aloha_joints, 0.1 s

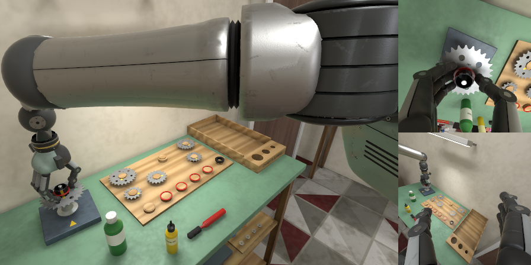R joints 40 52 -4 133 -66 1 164, 512 -111 537, 51 81 -28, 85 -43 31, 126, tips 0 -75 145, 23 74 147, 0 74 147, -23 74 147. L joints 78 65 -100 48 -71 9 -156, 484 667 118, 0 1 -100, 63 -78 -1, 38, tips 0 28 145, 23 -24 146, 0 -28 147, -23 -23 146. Torso joints 859. Base. Camera -116 427 603, 84 -24 -49, -27 -96 2
[1.370, 1.138, -1.749, 0.845, -1.234, 0.158, -2.722, 0.30, 0.000, 0.028, 0.145, 0.023, -0.024, 0.146, 0.000, -0.028, 0.147, -0.023, -0.023, 0.146, 0.703, 0.900, -0.070, 2.326, -1.152, 0.026, 2.869, 1.00, 0.000, -0.075, 0.145, 0.023, 0.074, 0.147, 0.000, 0.074, 0.147, -0.023, 0.074, 0.147, 0.859, 0.000, 0.000, 0.000]

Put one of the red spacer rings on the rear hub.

[1.368, 1.137, -1.750, 0.844, -1.233, 0.158, -2.722, 0.30, 0.000, 0.029, 0.145, 0.023, -0.024, 0.146, 0.000, -0.029, 0.147, -0.023, -0.024, 0.147, 0.704, 0.900, -0.071, 2.326, -1.152, 0.025, 2.870, 1.00, 0.000, -0.075, 0.145, 0.023, 0.074, 0.147, 0.000, 0.074, 0.147, -0.023, 0.074, 0.147, 0.859, 0.000, 0.000, 0.000]
